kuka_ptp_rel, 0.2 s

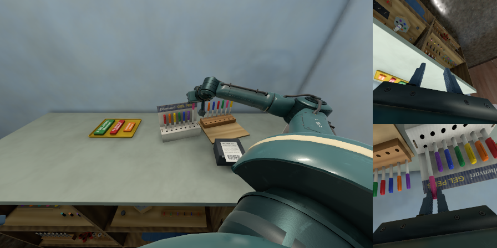R joints 62 81 -57 109 46 -64 58, 539 -479 206, 72 -30 -62, 39 92 1, 12. L joints 120 60 -125 122 -103 59 -125, 467 244 139, 42 -7 -90, 17 99 0, 46. Torso joints 370. Base. Head -40 36. Camera 96 -56 494, 62 -52 -58, -64 -77 0

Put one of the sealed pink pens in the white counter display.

R: PTP_REL {A1 -0.77, A2 -0.14, A3 -0.38, A4 -0.47, A5 -0.75, A6 1.02, A7 0.47}
R: GRIP(8.3)
